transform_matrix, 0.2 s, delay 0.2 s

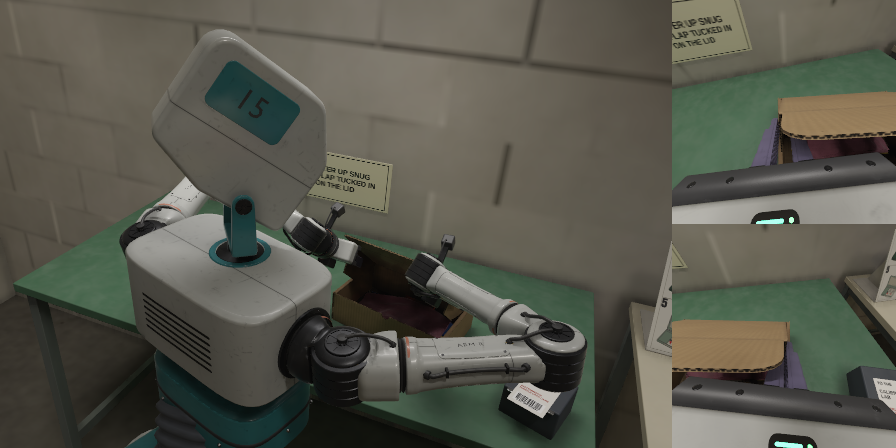R 557 -178 164, 76 6 -65, 0 -100 -9, 2. L 536 98 156, 78 7 -63, 14 -99 6, 18. Camera -456 -604 901, 70 54 -47, 63 -77 5
right matrix: 0.654 0.001 0.756 0.557 -0.070 -0.996 0.062 -0.178 0.753 -0.094 -0.651 0.164; gripper: 0.002
left matrix: 0.616 0.135 0.776 0.536 0.133 -0.989 0.067 0.098 0.777 0.062 -0.627 0.156; gripper: 0.018

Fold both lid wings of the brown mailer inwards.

right matrix: 0.665 0.006 0.747 0.556 -0.067 -0.995 0.068 -0.177 0.744 -0.095 -0.662 0.162; gripper: 0.005
left matrix: 0.492 0.104 0.864 0.539 0.073 -0.994 0.078 0.101 0.867 0.025 -0.497 0.137
